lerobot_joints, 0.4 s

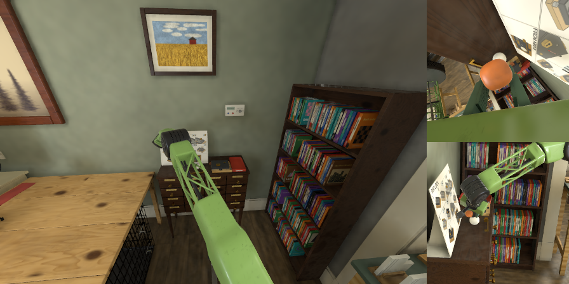R joints -15 62 54 -41 84 -28, 1074 103 111, -7 -69 -72, 83 -44 34, 33. Torso joints 632. Camera 28 168 744, 86 -26 -43, -29 -96 0
{"j1.pos": -14.6, "j2.pos": 62.5, "j3.pos": 53.8, "j4.pos": -40.6, "j5.pos": 84.2, "j6.pos": -28.2, "grip.pos": 32, "t1.pos": 631.8}

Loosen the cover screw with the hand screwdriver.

{"j1.pos": -8.3, "j2.pos": 51.5, "j3.pos": 70.2, "j4.pos": -32.8, "j5.pos": 64.9, "j6.pos": -13.2, "grip.pos": 0, "t1.pos": 631.8}
